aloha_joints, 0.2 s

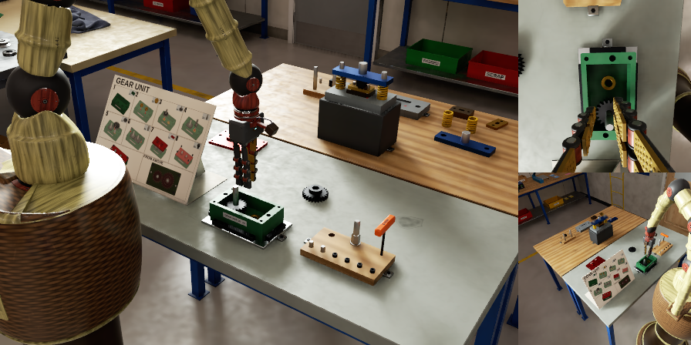R joints 21 15 43 97 1 24 -118, 486 -174 150, 1 0 -100, -99 -10 -1, 26. Torso joints 418. Base. Camera -575 -1124 981, 66 56 -50, 65 -76 0
[0.371, 0.263, 0.758, 1.689, 0.010, 0.417, -2.053, 0.20, 0.418, 0.000, 0.000, 0.000]

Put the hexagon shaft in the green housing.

[0.456, 0.324, 0.714, 1.602, 0.005, 0.490, -2.133, 0.23, 0.418, 0.000, 0.000, 0.001]
